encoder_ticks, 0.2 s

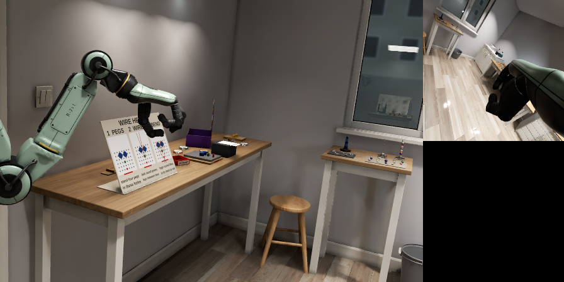R joints 29 15 137 -6 -95 3, 545 -263 353, 27 -20 -94, 76 -55 34, 4, tips 22 39 128, 24 73 130, 8 52 90, -13 48 80. Torso joints 764. Base. Camera -312 -998 581, 81 56 -20, 58 -81 9
2376,2218,3603,1977,969,2085,4,22,39,128,24,73,130,8,52,90,-13,48,80,764,0,0,2048

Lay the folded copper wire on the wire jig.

2376,2217,3605,1977,969,2085,5,22,39,128,24,72,131,7,52,90,-13,48,80,764,33,1,2108
